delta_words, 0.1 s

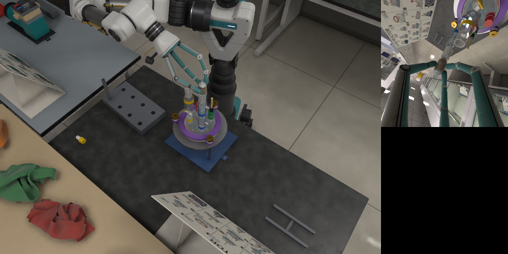R 23 727 668, 67 60 -44, 53 2 85, 21, tips 0 -30 202, 11 3 199, -8 4 199. Base. Camera 1130, -2 82 57, 100 2 0

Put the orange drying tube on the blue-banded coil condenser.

R down 1 tipaway 0 close 15t500503499i502498498m498497498 B500500500
